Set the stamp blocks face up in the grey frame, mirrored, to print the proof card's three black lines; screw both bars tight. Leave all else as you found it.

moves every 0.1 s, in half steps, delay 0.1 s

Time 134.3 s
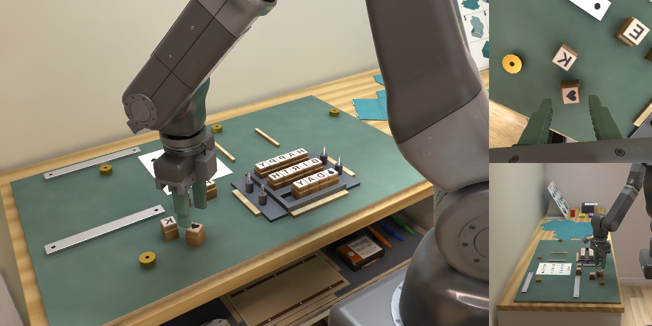C531 R475614398500600500540500591042e517480365

R502512499
R503526501501498502500
R501536502
R500536500500498500500
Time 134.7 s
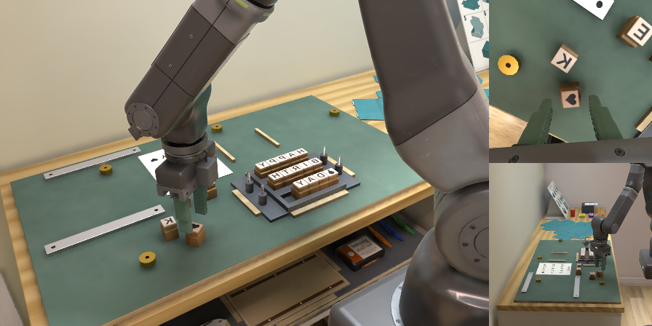C531 R475618398500600500540500592042e515481366

R502532499
R502524499500500500460
R503514501500500500460
R503504501500500500460
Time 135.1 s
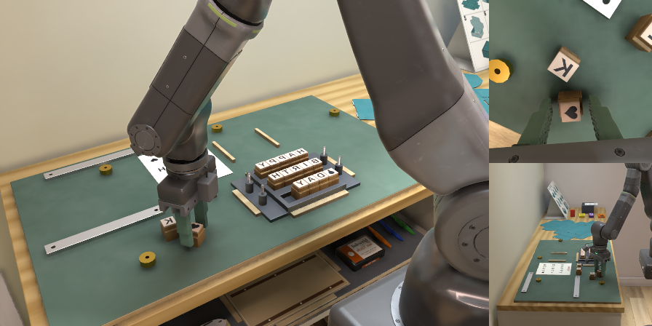C531 R474624398500600500539500592042e509485368

hold
R504500498500500500490
R504500498500500500490
R502500499500500500490
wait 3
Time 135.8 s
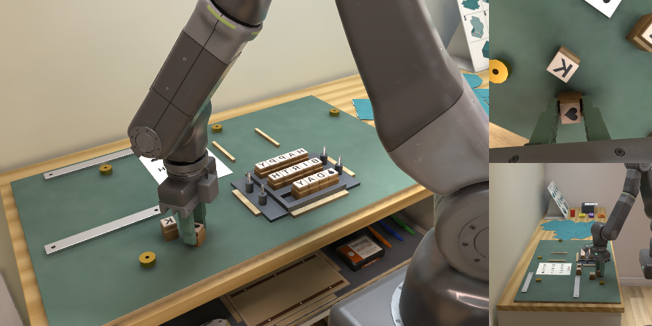C531 R475625398500600500539500592026e508485368

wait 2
R502480499
R504458500501498502500
R512438506501490502500
R524430513500480500500
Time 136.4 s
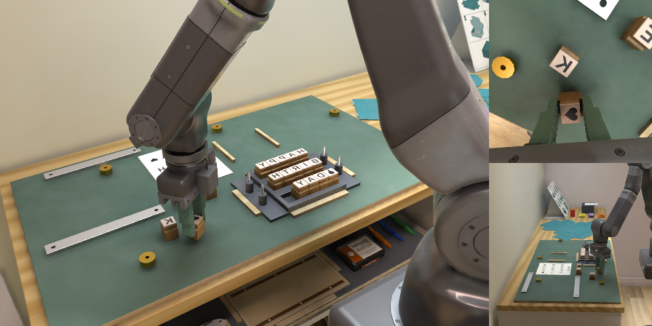C531 R475619398500600500538500593026e512483367

R548440526500466500500
R569460538500454500500
R584478547499446498500
R590490550499444498500
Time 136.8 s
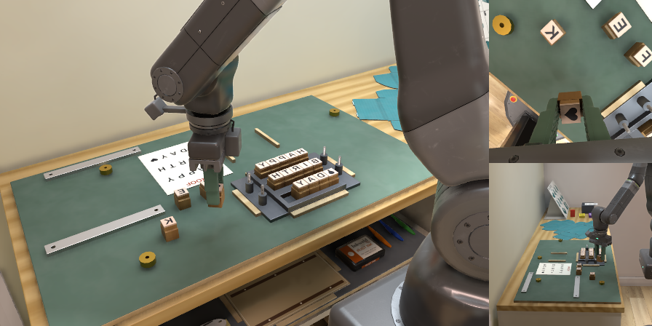C531 R486608405499600500510500600026e526476366

R591498552500444500500
R591502552502444499500
R587508549502446499500
R579514545502452499500
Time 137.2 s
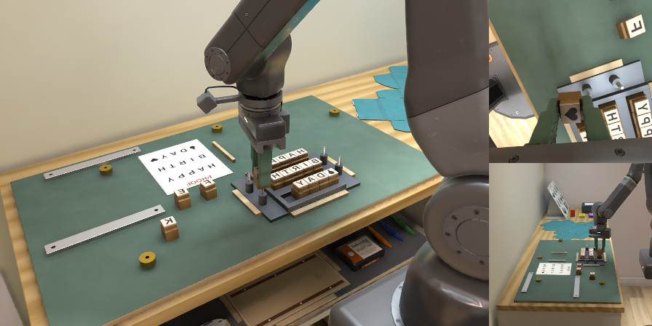C531 R506608415500600499468501595026e535474370

R557522533502468499500
R535524519502484499500
R515516508
hold
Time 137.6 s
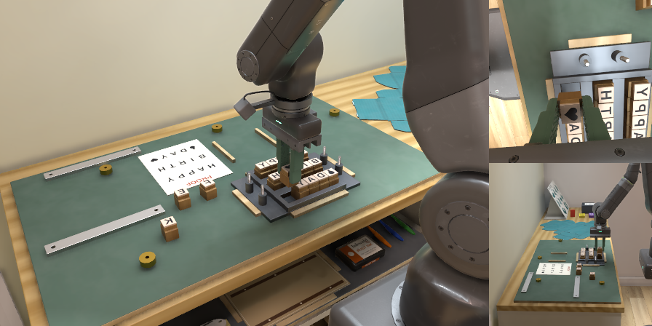C531 R517612421500600500450500586026e537474376

hold
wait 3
R499500498
hold
hold
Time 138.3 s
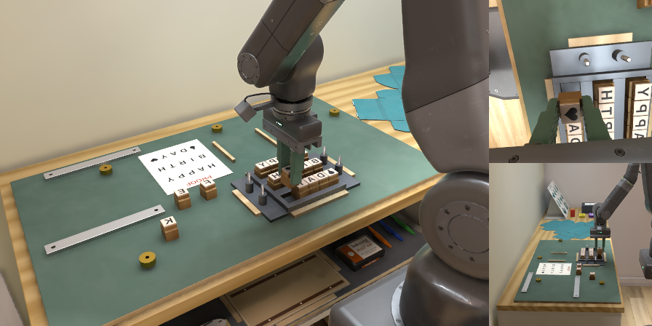C531 R517612421500600500450500586026e537475377

hold
R499512498500498500500
R499526498
R500528500
R502524499
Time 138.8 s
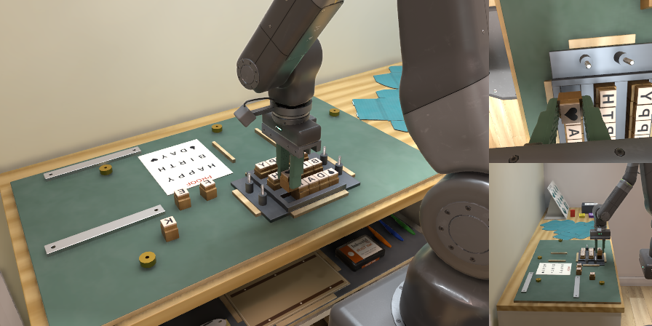C531 R517615421500600500449500586026e535476379

R503518501
R503514501
R503512501
R502512499
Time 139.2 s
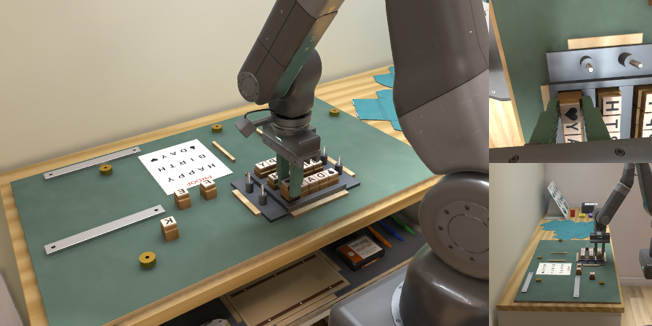C531 R517619422500600500449500586026e532478383

R501512497
R502512499
R500506500
hold
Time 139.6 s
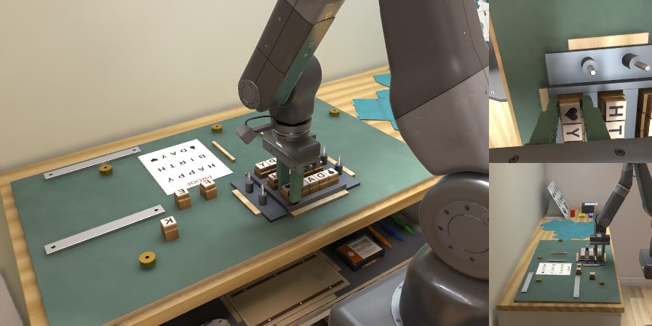C531 R517623422500600500449500586026e530480385

hold
hold
R502500499500500500510
R502500499500500500509
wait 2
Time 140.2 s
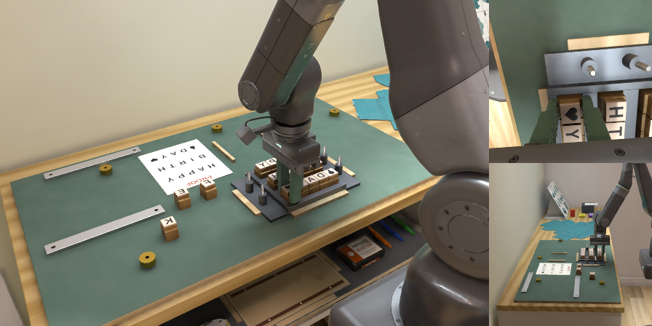C531 R517623422500600500449500586032e529480385

hold
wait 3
R502478499
R497456499500500500504
R480442496
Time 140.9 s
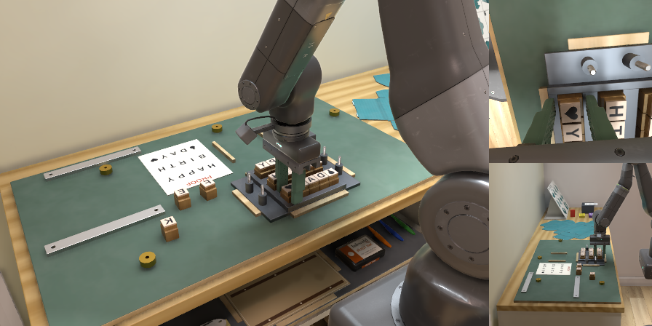C531 R517621422500600500449500586035e531479384

R457442494
R430458491
R407478491
R396492490
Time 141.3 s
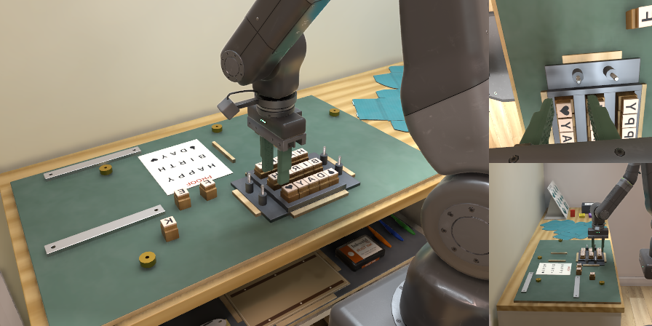C531 R508610421500600500449500586039e534475375

R391498490
R390500488
R390500488
R393500489
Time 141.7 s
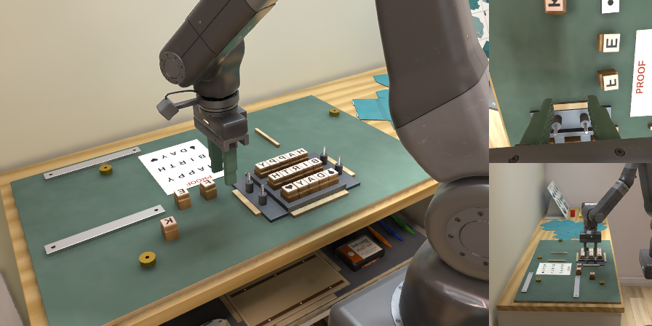C531 R484609419501600500449500586039e523479375

R393500489
R397506489
R407512491
R435520493
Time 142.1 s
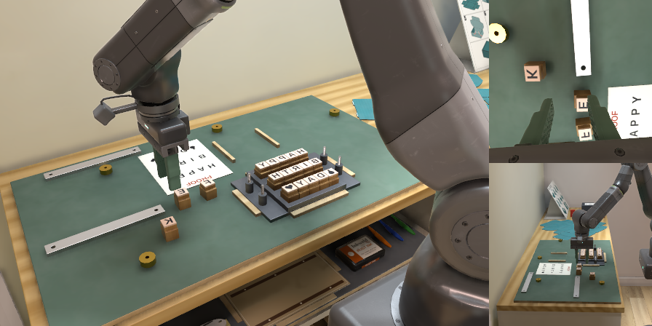C531 R463609417501600500449500586039e510486374

R463524496
R485514496
hold
R504498500
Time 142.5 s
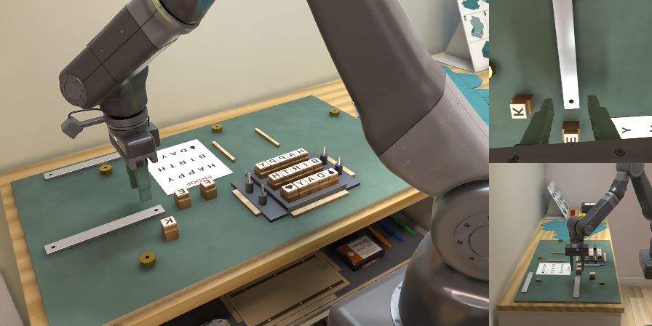C531 R450614416501600500449501586039e502491375

hold
hold
hold
hold
R506498499
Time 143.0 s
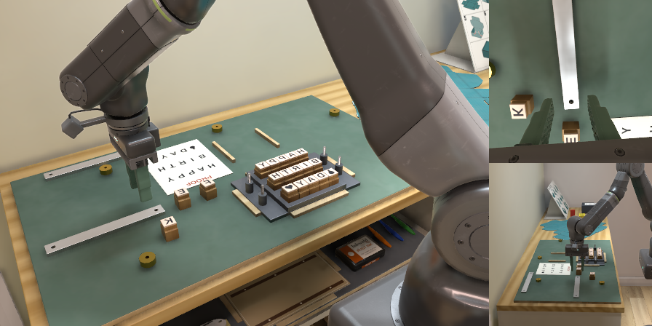C531 R450614416500600500449500586039e502491375

hold
hold
hold
R502514499500502500500
R500530500
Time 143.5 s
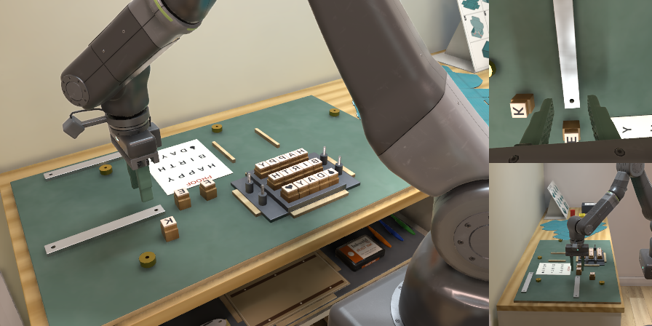C531 R450614416500600500449500586039e503491375

R502542499
R502544499
R502540499
R502530499501500502461
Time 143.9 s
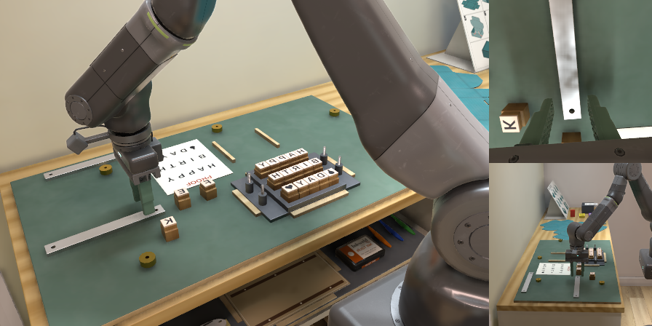C531 R450623416501600500450501586039e498495377

R504516500
R503504501
R502500499
hold
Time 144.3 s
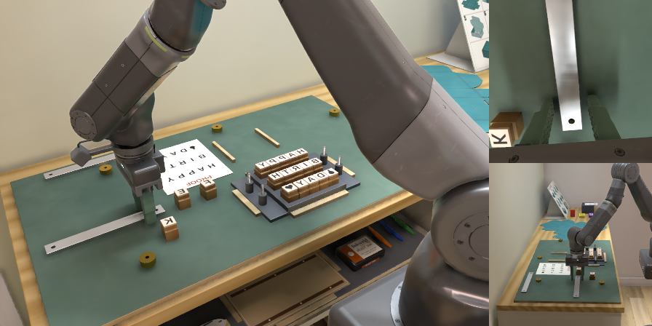C531 R450627416500600500450500586035e496497378

hold
hold
hold
R504480498
R504460498
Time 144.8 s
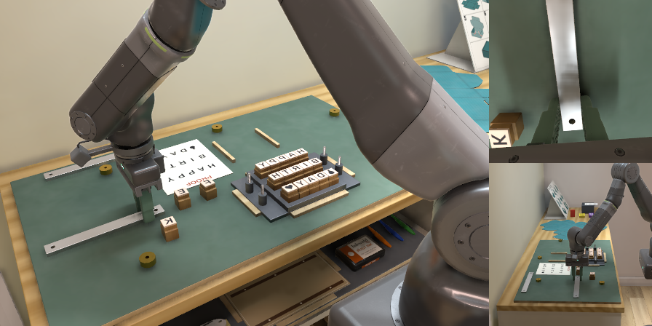C531 R450627416500600500450500586023e496497378

R503438501
R508428503
R531432514
R558448525
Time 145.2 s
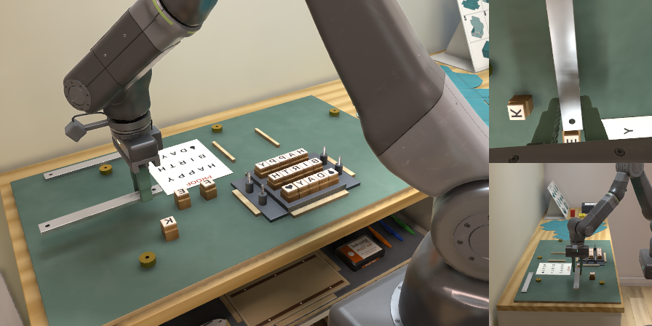C531 R451614417500600500450500586023e502491376

R581468535
R594484540
R600494543
R603498544
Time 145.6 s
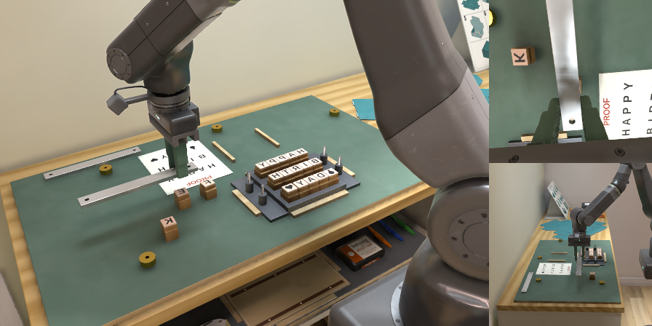C531 R469608424500600500450500586023e514484377

R602498542
R600498543
R601498545
R601498545
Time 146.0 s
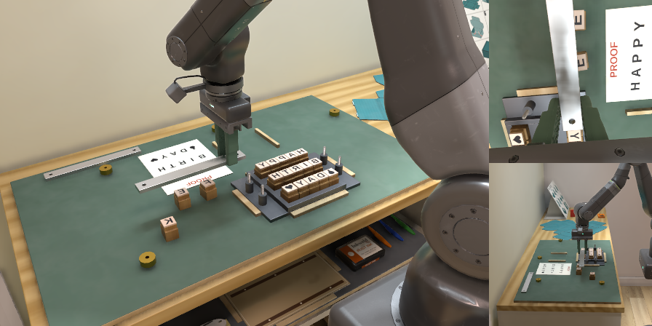C531 R491608434500600500450500586023e524481382

R602498542
R602498542
R600500543
R598502544
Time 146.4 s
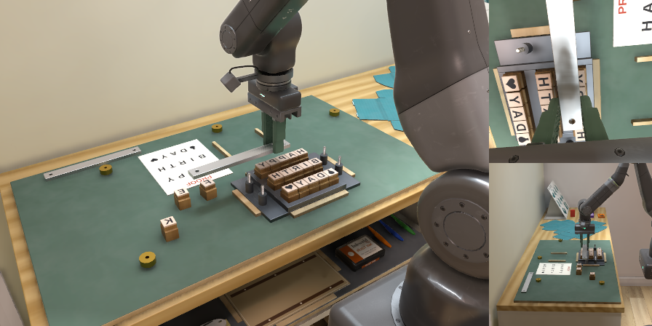C531 R514608443500600500450500586023e534479387

R589506540
R576510530
R552516522
R530520512
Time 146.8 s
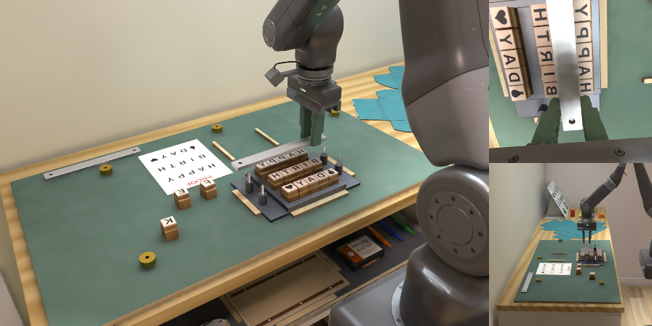C531 R532610451500600500450500586023e542480393

R513512505
hold
R501498497
hold
hold
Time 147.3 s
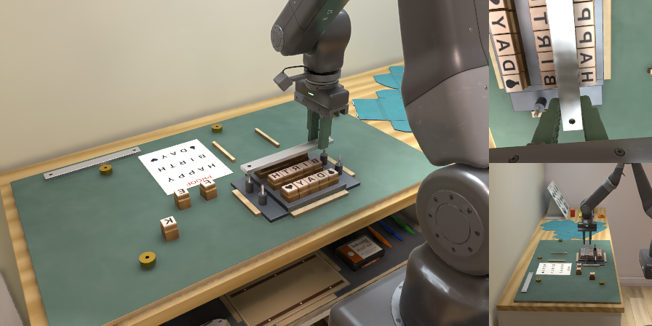C531 R535613452500600500450500586023e543481396

hold
R498498496
R496498497
hold
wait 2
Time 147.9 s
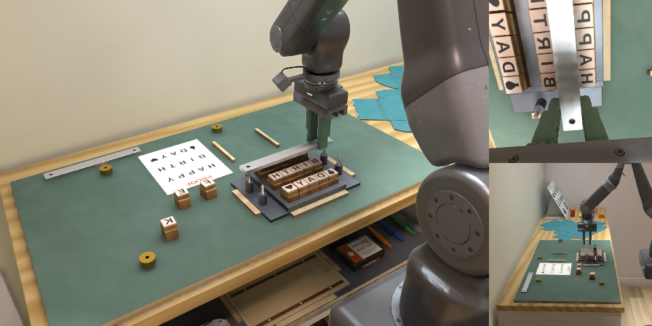C531 R534613452500600500450500586023e542481396

R501504497
R501510497
R501512497
R501510497
R501508497
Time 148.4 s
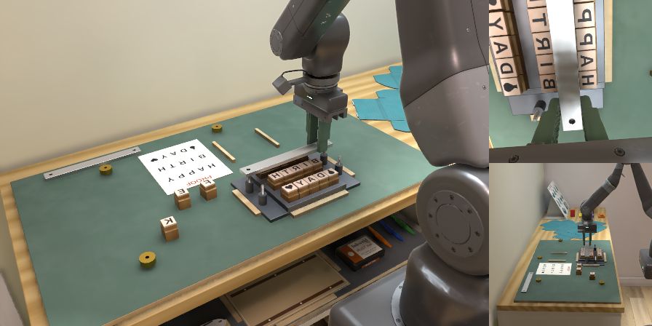C531 R534615452500600500450500586023e542482397

R501510497
R500514500
R500516500
R501512497
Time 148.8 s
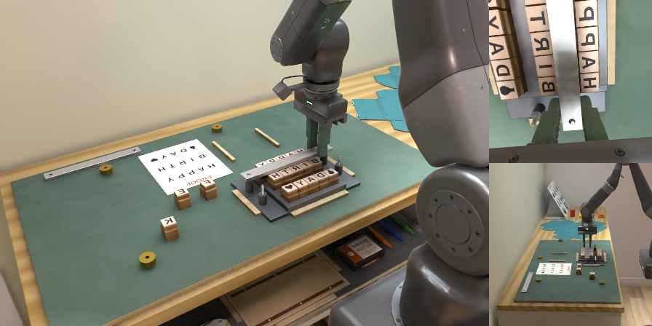C531 R534617452500600500450500586023e541483399

R501508497
hold
hold
hold
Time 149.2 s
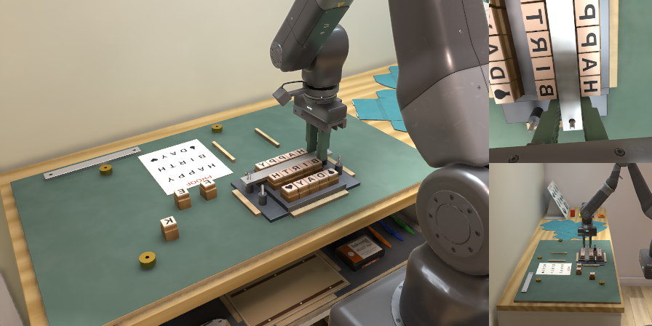C531 R534620452500600500450500586023e540484401

R501500497500500500510
R501500497500500500509
hold
hold
hold
